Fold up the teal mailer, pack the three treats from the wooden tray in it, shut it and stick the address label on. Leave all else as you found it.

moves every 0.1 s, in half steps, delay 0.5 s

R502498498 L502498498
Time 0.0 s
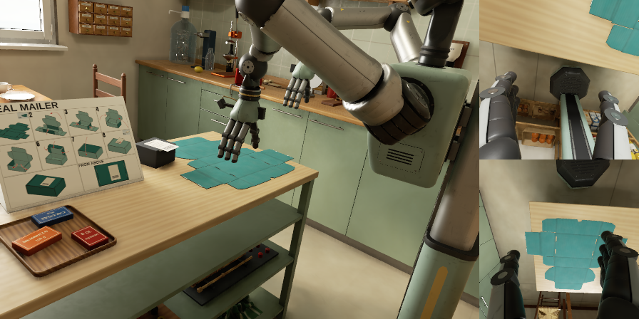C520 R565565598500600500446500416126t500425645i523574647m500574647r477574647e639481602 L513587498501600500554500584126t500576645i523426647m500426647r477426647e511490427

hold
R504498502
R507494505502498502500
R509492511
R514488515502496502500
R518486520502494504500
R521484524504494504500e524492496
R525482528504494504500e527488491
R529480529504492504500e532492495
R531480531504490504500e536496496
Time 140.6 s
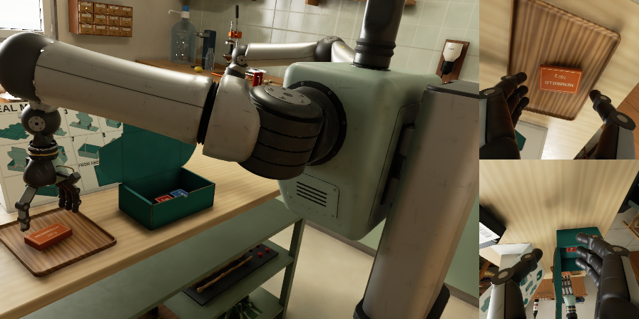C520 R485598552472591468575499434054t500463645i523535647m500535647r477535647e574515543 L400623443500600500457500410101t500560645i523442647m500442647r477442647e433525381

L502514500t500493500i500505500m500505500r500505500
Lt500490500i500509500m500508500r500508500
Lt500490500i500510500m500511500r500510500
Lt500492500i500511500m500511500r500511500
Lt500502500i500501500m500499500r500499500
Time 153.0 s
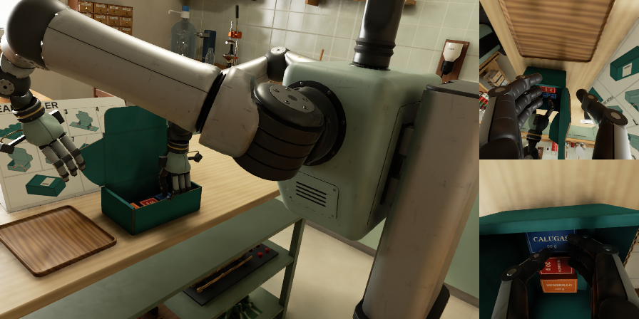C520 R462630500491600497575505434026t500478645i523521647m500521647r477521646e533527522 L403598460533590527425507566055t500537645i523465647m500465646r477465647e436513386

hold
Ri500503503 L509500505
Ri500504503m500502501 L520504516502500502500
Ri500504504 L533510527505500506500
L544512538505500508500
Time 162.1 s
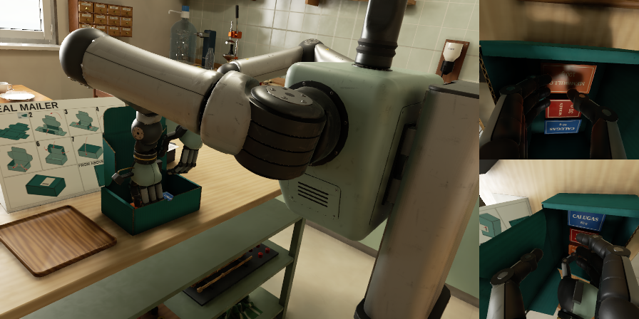C520 R458605506447585508566547441054t500464645i523535646m500535647r477535647e556519537 L448632480496600509426491566026t500522645i523480646m500478647r477479647e441523409

R582486491473492493500t500498500 L512400503i500506498e507444487
R586478511468492487500 L512424495506500497500i500510497m500502499e499462476
R580468536466494483500t500499500 L508468483511502493500t500496499i500512496m500504498r500502499
R568444551471494491500t500504500i500497500m500497500r500497500 L503498474515502490500t500499500i500506498m500503499r500502500
R552416553483494506500t500506499 L503506472517502490500t500497500i500503499r500502500
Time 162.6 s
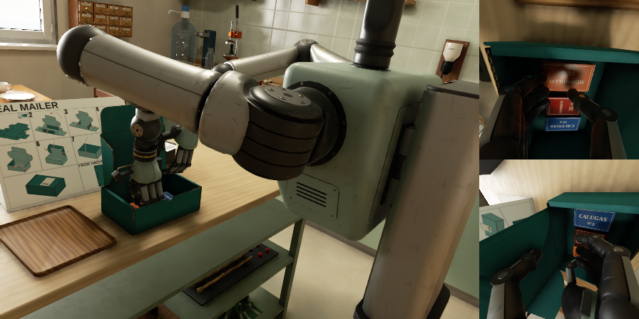C520 R457605507447585508566547441055t500463645i523535646m500535647r477535647e556519537 L448628480497600508426492566028t500522645i523470650m500476647r477479647e441521408

R546400552492494515500t500501500i500499500m500499500r500499500 L507502471517504490500t500493498i500504499m500504499r500504499
R546396552494496519500t500503500i500497500m500496500r500496500e597486500 L509500471517504492500t500500501i500501500m500500501r500501500
R524400540494496517500t500505500i500495500m500495500r500495500e562484496 L507502471517504492500t500502501m500500501r500499501
R493410525495496513500t500505500m500495500r500495500e517480494 L505504471517502490500r500498501
R452420507497498508500t500505500i500495500m500495500r500495500 L503506472517502490500r500499500
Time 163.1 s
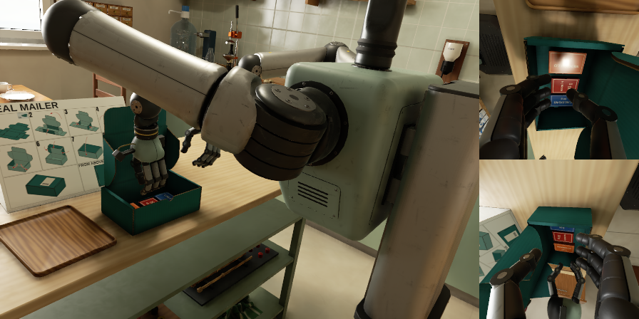C520 R478597512455588482573524436055t500462645i523535646m500535647r477535647e580518545 L450613478501599516426490566023t500521644i523480646m500480646r477480646e439513397

R416426487t500505500i500495500m500495500r500495500 L503506472517504490500
R401432474t500505500i500495500m500495500r500495500 L505504471517504490500
R401434472502500500500t500505500i500495500m500495500r500495500 L507504469517502490500
R402446468t500501500i500499500m500499500r500499500 L507504469517502490500
R401462458t500507498i500497499m500496499r500496499 L509506471517504490500i500496502
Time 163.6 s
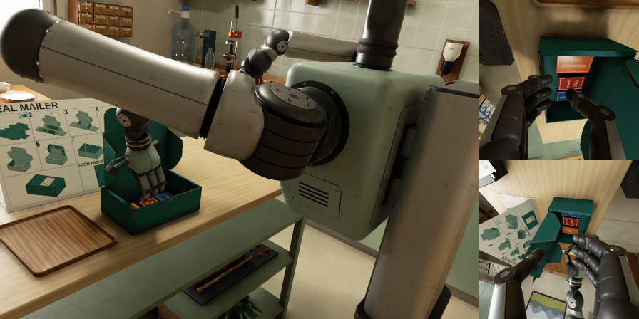C520 R485571524444579475571531437044t500468645i523530646m500529647r477530647e601514545 L452614471509594531426485566021t500520645i523481646m500481647r477481647e434518379

R411482457t500502500i500499500m500499500r500499500e406480464 L507504475515504490500
R430496461t500503500i500499500m500498500r500498500e426488467 L506502481511502493500
R459500474t500507498i500496499m500496499r500496499 L505500489508502497500
R487500491t500501500i500500501m500499500r500499500
Rt500498501i500500501m500501501r500501501
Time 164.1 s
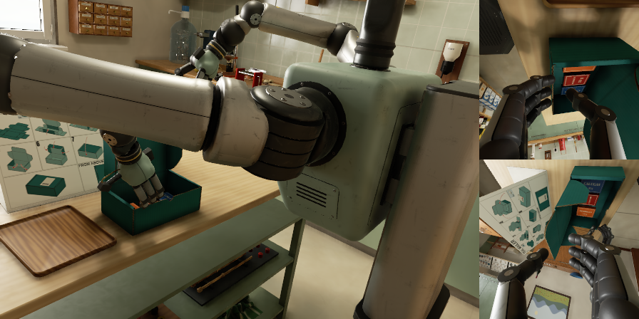C520 R460553519443578474571531437032t500474645i523523646m500523647r477523647e577504540 L453615464518587546427481565022t500520645i523484646m500481647r477481646e433525360

Rm500502501r500502501 L504498502500500500500
Rt500498501
hold
hold
R506498499
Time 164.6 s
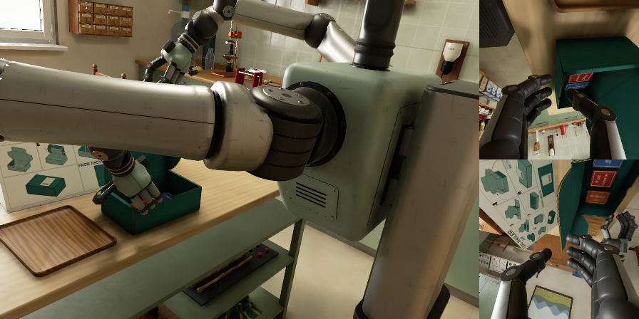C520 R443551510443578474571531437022t500480644i523521646m500520646r477520646e561501533 L454615460524581553427479565022t500520645i523481647m500481647r477481646e434529351

hold
hold
hold
R502502500 L502500500t500499500i500501500m500501500
R493520507495500494500 L505510506i500502500
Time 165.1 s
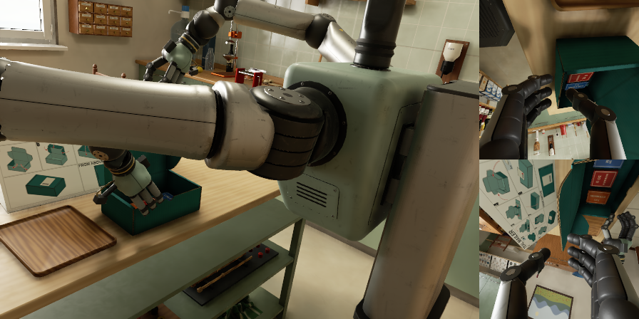C520 R443551510443578475571532437027t500477645i523522647m500521647r477521647e561501534 L454615460524581553427479565022t500520645i523481647m500481647r477481646e434529351

R485540512491500491500 L509524513t500495499i500503499m500503499r500502500
R489552509493500493500 L512536523t500499500i500501500m500501500r500501500
R500554502t500502500i500497500m500498500r500498500 L513542529i500501500m500501500r500502500e490514543
R506546497t500502499i500498499 L515536525500500500500
R508536499t500507498i500496499m500496499r500496499 L512526517t500499500i500502500m500502500
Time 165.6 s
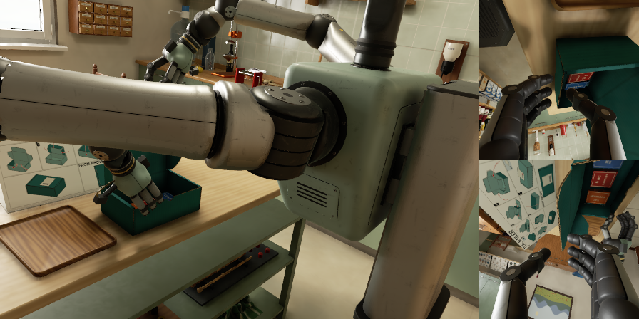C520 R444551511443578475571532437027t500477645i523522647m500521647r477521647e561501534 L455615460524581553427479565022t500520645i523481647m500481647r477481646e434529351

R508532497t500503500i500497500m500497500r500497500 L507514509t500499500i500501500m500501500
R504528498t500503501i500496501m500495500r500495500 L504504502t500495498i500503499m500503499r500502499
R502516498t500503501i500496500m500495500r500495500 Lt500499500i500502500m500501500r500501500
Rt500504501i500496500 Lt500496500i500504500m500505500r500504500
Rt500505498i500496499m500497499r500497499
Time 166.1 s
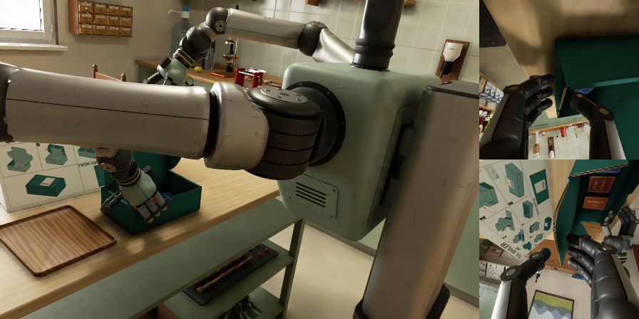C520 R441563512447579471572525436026t500477645i523521647m500521647r477521647e557507534 L457624465524581553427479565018t500518645i523483647m500482647r477482646e432533359

R504498500t500501500i500499500m500499500r500499500 Lt500499500i500501500m500501500r500501500
Rt500501500 Lt500493498i500505499m500504499r500504499
Ri500499500m500499500 Lt500500501i500502500m500501500r500501500
Ri500499500m500500501 Lt500497501i500505500m500504500r500504500
Rt500505498i500497499m500497499r500497499 Lt500502501i500499500m500504501r500503501
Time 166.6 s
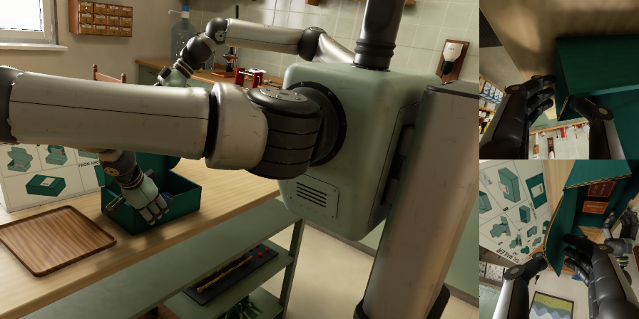C520 R442570512446579471572526436014t500483645i523515647m500514647r477514646e557510536 L458627467524581553427479565013t500516644i523486647m500485647r477485646e432534361

Rt500501500i500499500m500499500r500499500 Lm500504500r500504500
Rt500502500m500498500 Li500499500m500505500r500505500
Rt500506498i500497499m500496499r500497499 Lm500501500r500505500
Rt500513495i500493498m500493498r500494498 Lt500496498i500502499m500503498r500501499
Ri500493497m500494497r500494497 Lt500488495i500507498m500507497r500504498
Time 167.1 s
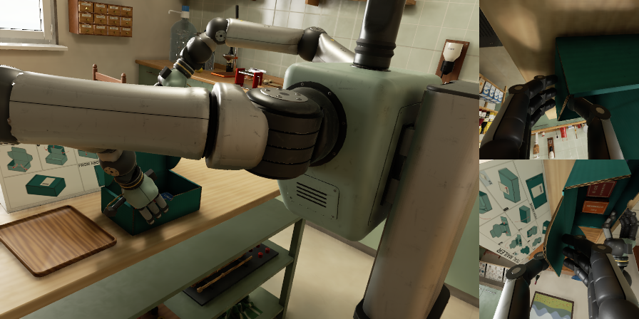C520 R442570512446579471572526436010t500485645i523513646m500513646r477513646e557510536 L458627467524581553427479565005t500512644i523489647m500489646r477488646e432534361

Rt500511495i500491497m500494498r500495498 Lt500481491i500510496m500511495r500507496
Rt500514492i500488495m500491496r500494498 L502498500t500480490i500510496m500512495r500508496
R504498498502500502500t500515492 Li500511495m500512494
R509500493511500513500t500516492i500487495m500490496r500495499 Lm500513494
R517502488521500526500i500487495r500495498
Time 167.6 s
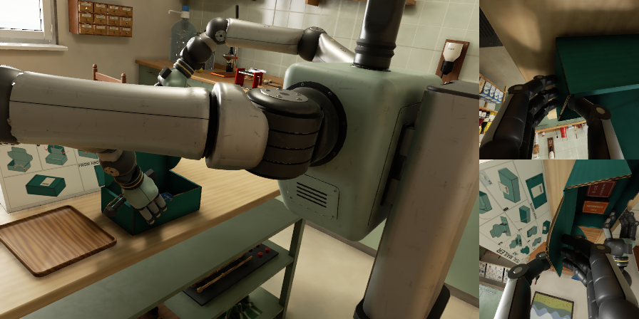C520 R442570512446579471572526436001t500490643i523512646m500509646r477510645e557510536 L458627467524581553427479565002t500513645i523489647m500493647r477494646e432534361

R526504481532498539500e559510528
R532508475541498546500e561518528
R539516468546500552500e557536528
R541524466546500552500t500517491i500486495r500498500e551552527
R539528466541498548500e539564522
